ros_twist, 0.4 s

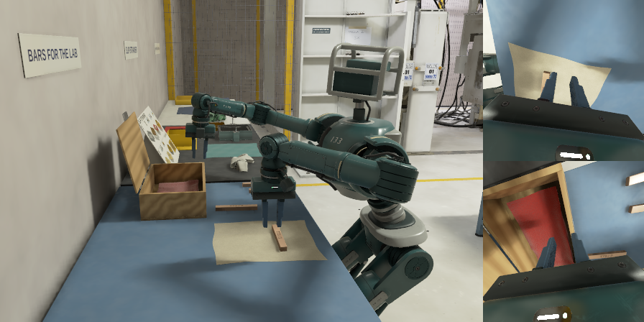R 566 -225 158, 7 0 -100, -100 0 -7, 30. L 370 311 112, 1 0 -100, 100 0 1, 26. Base. Camera 541 1284 563, -9 -96 -28, -100 9 0

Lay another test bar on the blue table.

right_twist: {linear: {x: 0.000, y: 0.000, z: 0.000}, angular: {x: 0.00, y: 0.00, z: 0.00}}
right_gripper: {position: 0.030}
left_twist: {linear: {x: 0.000, y: 0.000, z: 0.000}, angular: {x: 0.00, y: 0.00, z: 0.00}}
left_gripper: {position: 0.026}
cmd_vel: {linear: {x: -0.102, y: 0.155}, angular: {z: 0.000}}
